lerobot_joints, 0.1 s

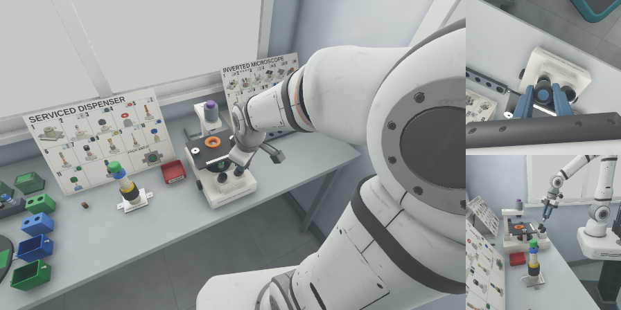R joints -11 -5 134 -6 36 146, 427 57 1042, 26 -1 -97, -73 65 -20, 28. Torso joints 493. Base. Camera 4 141 1525, 69 -8 -72, -11 -99 0
{"j1.pos": -10.8, "j2.pos": -4.7, "j3.pos": 134.3, "j4.pos": -5.8, "j5.pos": 35.7, "j6.pos": 145.7, "grip.pos": 26, "t1.pos": 492.7, "forward.pos": 0.0, "left.pos": 0.0, "turn_left.pos": 0.0}

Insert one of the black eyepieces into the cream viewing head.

{"j1.pos": -10.9, "j2.pos": -3.8, "j3.pos": 134.3, "j4.pos": -6.0, "j5.pos": 34.9, "j6.pos": 146.0, "grip.pos": 0, "t1.pos": 492.7, "forward.pos": 0.0, "left.pos": 0.0, "turn_left.pos": 0.0}
